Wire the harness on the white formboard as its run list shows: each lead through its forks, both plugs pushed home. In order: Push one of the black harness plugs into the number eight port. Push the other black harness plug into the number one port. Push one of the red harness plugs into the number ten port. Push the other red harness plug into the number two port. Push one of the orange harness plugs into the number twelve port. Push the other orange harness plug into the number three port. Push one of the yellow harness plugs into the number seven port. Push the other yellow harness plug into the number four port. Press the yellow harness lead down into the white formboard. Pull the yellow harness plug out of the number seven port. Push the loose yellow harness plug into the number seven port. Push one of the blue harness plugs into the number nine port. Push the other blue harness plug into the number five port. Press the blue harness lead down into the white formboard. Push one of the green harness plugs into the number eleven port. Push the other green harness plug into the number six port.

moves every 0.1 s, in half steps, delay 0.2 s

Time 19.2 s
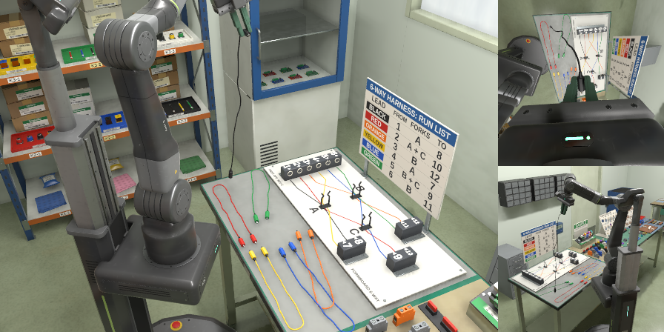C534 R495606570527596511588471537013e434583490

hold
hold
hold
hold
hold
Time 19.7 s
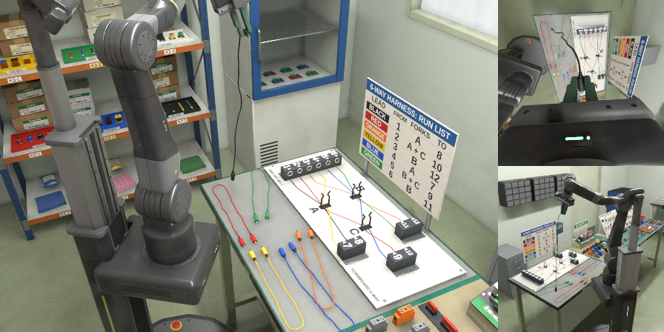C534 R495606570527596511588471537013e434583490

hold
hold
hold
hold
hold
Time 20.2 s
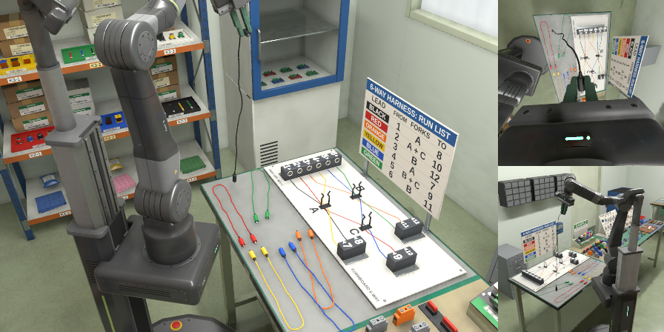C534 R495606570527596511588471537013e434583490

hold
hold
hold
hold
hold
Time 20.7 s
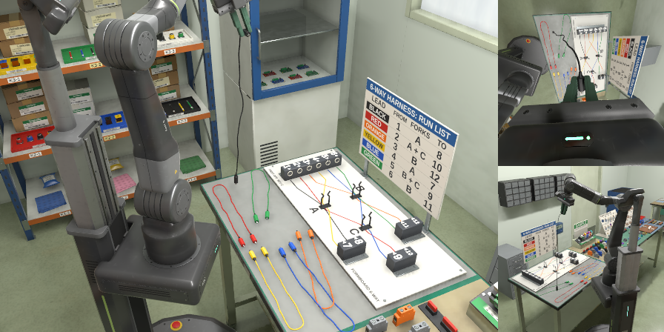C534 R495606570527596511588471537013e434583490

hold
R504520500500500502500
R507546505498500504500
R513580510497500506500
R518606514497500510500
